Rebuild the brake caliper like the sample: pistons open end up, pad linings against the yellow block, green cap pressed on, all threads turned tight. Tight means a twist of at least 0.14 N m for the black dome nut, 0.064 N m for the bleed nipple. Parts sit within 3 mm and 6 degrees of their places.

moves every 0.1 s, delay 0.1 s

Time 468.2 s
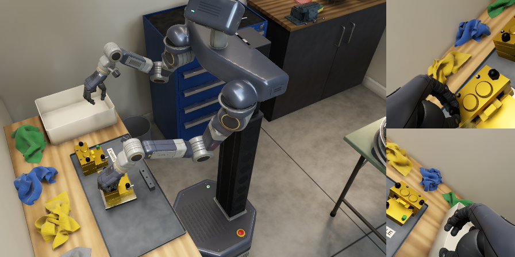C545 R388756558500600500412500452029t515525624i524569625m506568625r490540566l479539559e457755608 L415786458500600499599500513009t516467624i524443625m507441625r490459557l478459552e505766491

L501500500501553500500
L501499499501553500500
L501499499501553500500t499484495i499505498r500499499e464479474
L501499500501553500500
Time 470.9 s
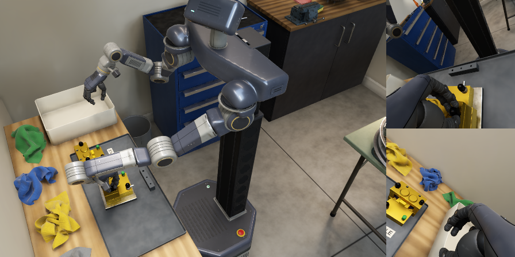C545 R388756558500600500412500452029t515525624i524569625m506568625r490540566l479539559e457755608 L415786458500600500449500414011t515468624i524442625m507441626r490457556l478459551e469735460

L502496500500481500500t499503500i500496500m500496500e507515508
L502497499500472500500t500506500i500492500m500491500r500501502l500501501e511520512
L501499500500461500500t500505500r500500504l501503503
L501500500500450500500t500502500r500501505l501502505
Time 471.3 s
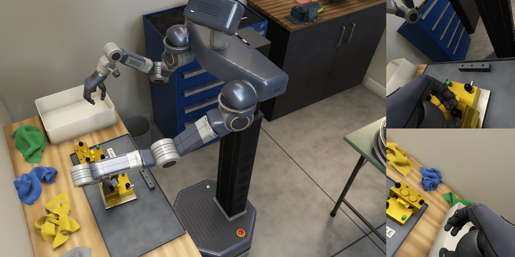C545 R388756558500600500412500452029t515525624i524569625m506568625r490540566l479539559e457755608 L415784458500600500477500403020t515472624i524438625m506436626r490457556l478459551e473742464

L502500499500444500500m500499500r500501503
L502499499500443500500i500499500r501503504
L501499500500443500500r500502503l500500502e532525533
L501499499500443500500r500502503
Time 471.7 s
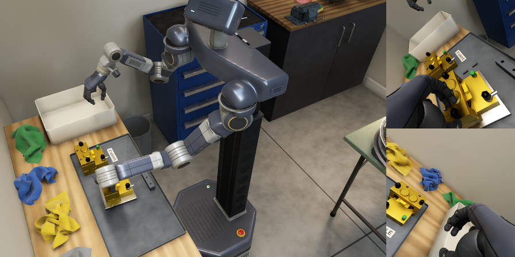C545 R388756558500600500412500452029t515525624i524569625m506568625r490540566l479539559e457755608 L415785458500600500555500417027t515475624i524433625m506431626r490459561l479461556e486756475

L501499499499444500500r500500502l500500502
L501499499500445500500r500500502e531514524
L501499500500445500500l501500502
L501499500500445500500
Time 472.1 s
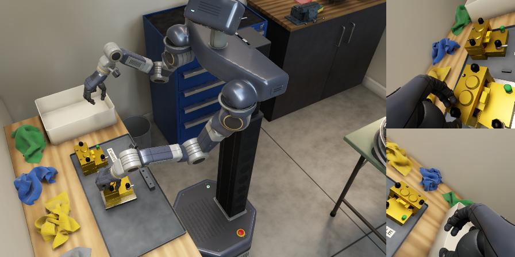C545 R388756558500600500412500452029t515525624i524569625m506568625r490540566l479539559e457755608 L415785458500600500599500488027t515474624i524432625m506432626r490460565l478461558e501765488

L501499500500446500500
L501500500500446499500
L500500501500445499500e482481525
L500499501499443499500
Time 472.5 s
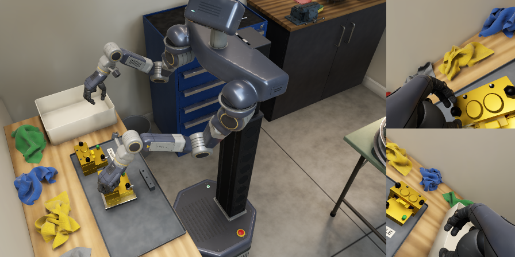C545 R388756558500600500412500452029t515525624i524569625m506568625r490540566l479539559e457755608 L415785458500600501576499566027t515474624i524432625m506432626r490460566l479461559e504764496

L501499501499443499500
L501499500500443499500
L501499500500444499500
L501499499500448499500
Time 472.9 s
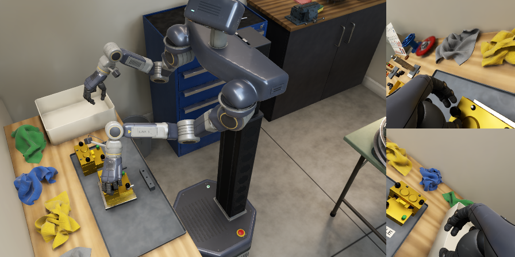C545 R388756558500600500412500452029t515525624i524569625m506568625r490540566l479539559e457755608 L415785458500600501499499600027t515474624i524432625m506432626r490460566l479461559e490752504

L501500499500456500500
L502500500499467500500
L502500500500478500500
hold
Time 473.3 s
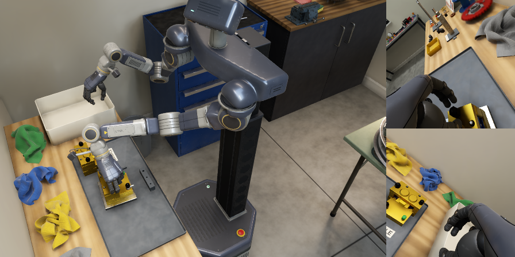C545 R388756558500600500412500452029t515525624i524569625m506568625r490540566l479539559e457755608 L415785458500600500437500578027t515474624i524432625m506432626r490460566l479461559e474737498

L501500500500498500500
L502500500
hold
hold
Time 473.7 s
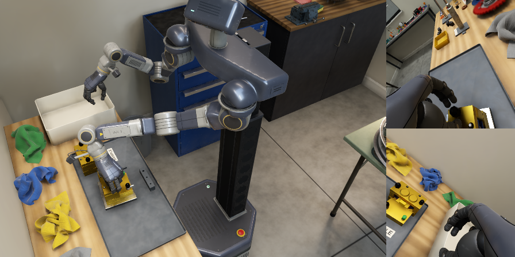C545 R388756558500600500412500452029t515525624i524569625m506568625r490540566l479539559e457755608 L415785458500600500430500572027t515474624i524432625m506432626r490460566l479461559e472735496

Lt501501500
hold
L501501499
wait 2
Lt501499500m500503499
Lt501496500i500504500m500506499
L502501499500501500500
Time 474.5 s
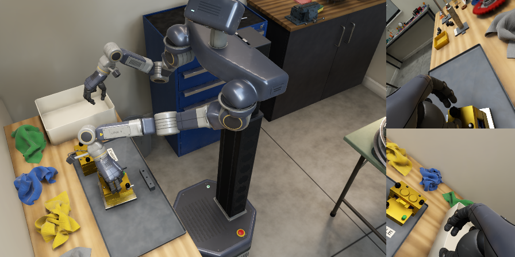C545 R388756558500600500412500452029t515525624i524569625m506568625r490540566l479539559e457755608 L415785458500600500430500572027t514474624i524432625m506433625r490460566l479461559e472735496

L502501499500502500500t501496500m500505500
L502501499500503500500t500496500i500504500m500504500
L501499500500504501500t500496500m500504500
L501499500500508501500i500504500m500505500
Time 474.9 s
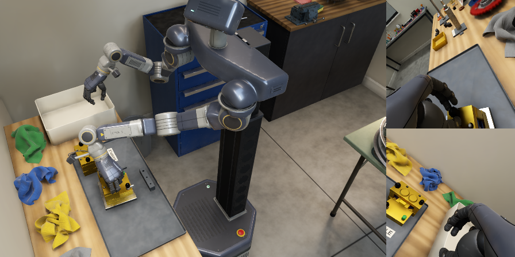C545 R388756558500600500412500452029t515525624i524569625m506568625r490540566l479539559e457755608 L415786458500600500433500574016t515470624i524437625m506439625r490460566l479461559e473736497

L502499500500512500500t500496500i500504500m499500500e508507509
L502499499500520500500t500501500i500504500
L501500499500529500500i500502501m500499500
L502500499500539500500t500493498i499501499m500505499
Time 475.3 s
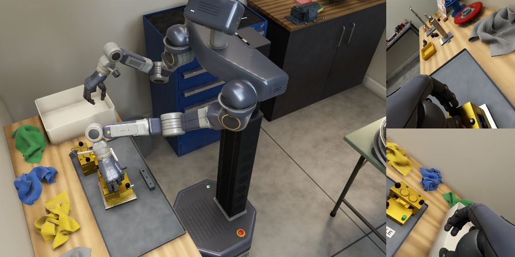C545 R388756558500600500412500452029t515525624i524569625m506568625r490540566l479539559e457755608 L415786458500600501454500589013t516469625i524441625m506440625r490460566l479461559e478740501

L502500500500548500500t501486496i499503498m500507497r500500497l500500498
L502500500500552501500t500486496i499504498m500507497e540534502
L502500499500552501500t499486496i499506498m500507497r500500497l501500497
L502500499500552500500t499485495i499507498m500508497r500500497l501499497
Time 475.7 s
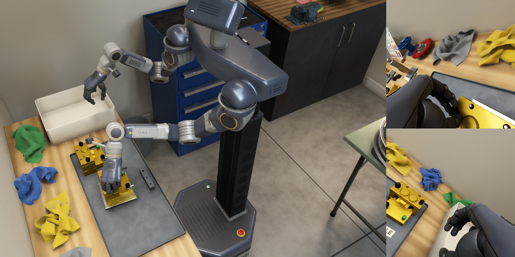C545 R388756558500600500412500452029t515525624i524569625m506568625r490540566l479539559e457755608 L415786458500600501525499597011t517467624i524441625m506442625r490460563l479461557e493755503

L501500499500552500500t499484495r500500497
L501500499500552501500l500500498
L502499499500552501500r500500497l500500498
L501499499501553501500
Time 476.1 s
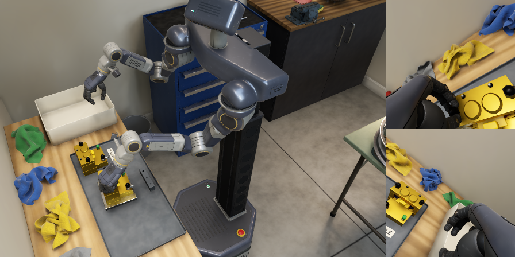C545 R388756558500600500412500452029t515525624i524569625m506568625r490540566l479539559e457755608 L415786458501600500587500550010t517467624i524442625m506442625r490460560l479460554e505764496

L501500499501553500500t498485495m499509496r500499497l500499498e485498481
L501500499501552500500
L501499499501552501500
L501499499501553501500r500499499l500499499
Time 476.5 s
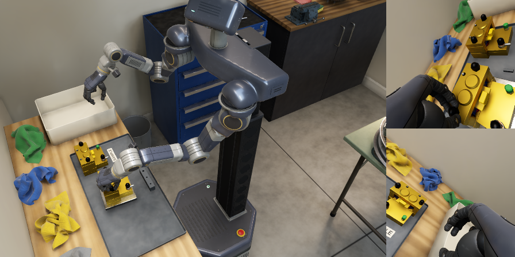C545 R388756558500600500412500452029t515525624i524569625m506568625r490540566l479539559e457755608 L415786458501600499596499472009t517466624i524442625m505442625r490460557l479460552e500765487

L500499499501553500500e463478474
L500499499501552500500
L500499500502552500500i499505498r499499499l500499499
L500499500501553500500
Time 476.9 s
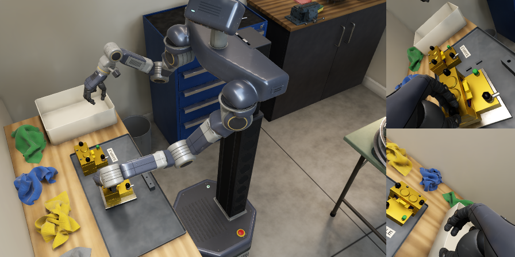C545 R388756558500600500412500452029t515525624i524569625m506568625r490540566l479539559e457755608 L415786458500600499547499412009t517467624i524443625m505442625r490459557l478459551e486757476

L501499500501552500500
L501498500501548499500t498483494r500498499
L501498500501542499500
L501499500500532500500
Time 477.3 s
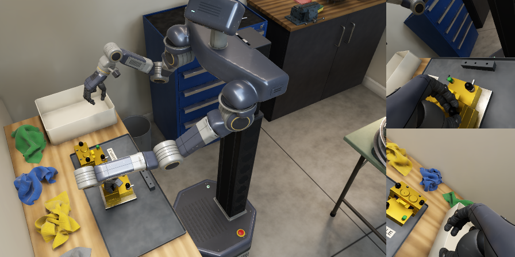C545 R388756558500600500412500452029t515525624i524569625m506568625r490540566l479539559e457755608 L415786458500600500473500404009t517467624i524442625m505443625r490457556l478458551e474743463

L501498500500522500500
L502498500501511500500
hold
hold
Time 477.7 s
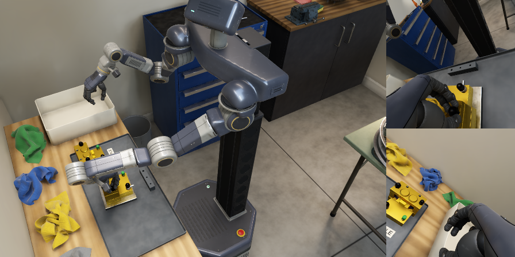C545 R388756558500600500412500452029t515525624i524569625m506568625r490540566l479539559e457755608 L415786458499600500448500415009t517467624i524442625m505442625r490457555l478458551e469735460

L502498501500498499500t497488496i499504499m500506497
L502497501500496499500t499496499i500501500m500502499
L502495501500491500500t500501500i500499500m500499500
L502494501500485500500t500502500i500498500m500498500
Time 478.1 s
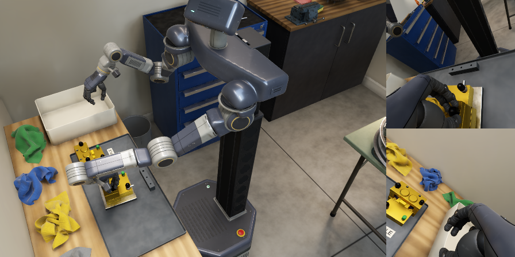C545 R388756558500600500412500452029t515525624i524569625m506568625r490540566l479539559e457755608 L415786458500600500451500413011t517468624i524441625m505442625r490457555l478458551e470736460

L502494500500476499500t500503500i500496500m500497500e508515509
L502495500500467499500t500503500i500495500m500496500e512520514
L501498500500457500500t499506500i500493500m500492500r500502504l501502503e519528519
L501499499500449500500t499504500l501503505
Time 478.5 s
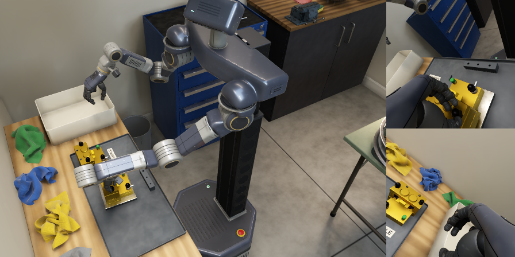C545 R388756559500600500412500452029t515525624i524569625m506568625r490540566l479539559e457755608 L415784458500600500492500400019t517471625i524437625m505438625r490457555l478458551e474743465

L502500499501445500500i500496500m501495500r500502507l500501503
L502499499500444500500t499500500l500501505
L502499499500445500500t499500500r500500503e532523532
L501499500500445500500r500500502l501501504
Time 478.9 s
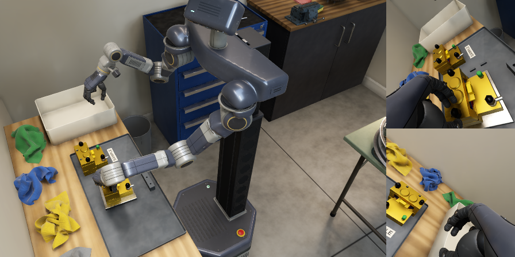C545 R388756558500600500412500452029t515525624i524569625m506568625r490540566l479539559e457755608 L415784458500600500569500428027t516475625i524432625m506432625r490459562l478460556e487757476

L501499500500444499500r500500502
L501499499500445500500r500500502e530512524
L501499499500445500500r500500502l500500501
L501500500500445500500
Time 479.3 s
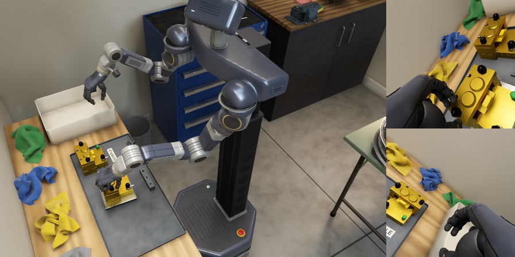C545 R388756558500600500412500452029t515525624i524569625m506568625r490540566l479539559e457755608 L415784458500600501600500504027t515475624i524432625m506432625r490459565l479461559e501765489

L500500500499445500500r500501501
L500500500499444499500
L500499501500444499500
L501499501500444499500
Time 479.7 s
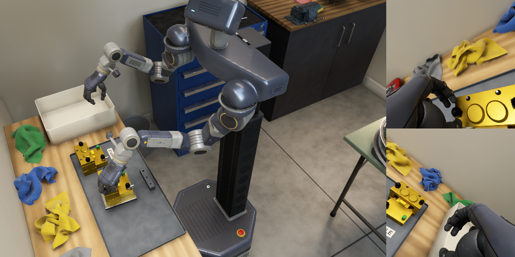C545 R388756558500600500412500452029t515525624i524569625m506568625r490540566l479539559e457755608 L415784458500600501563499578027t515475624i524432625m506432625r490460566l478461560e503763498

L501499501500444499500
L501499500499444499500e457462509
L501499500499444499500
L501499500500445500500
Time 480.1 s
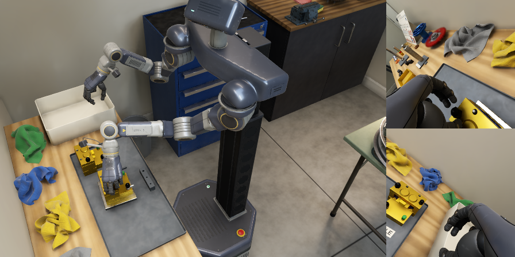C545 R388756558500600500412500452029t515525624i524569625m506568625r490540566l479539559e457755608 L415785458500600500482500598027t515475624i524432625m506432625r490460566l478461560e489750504

L501500499500450500500
L502501499500456500500
L502502500500466500500
L502502500500477500500
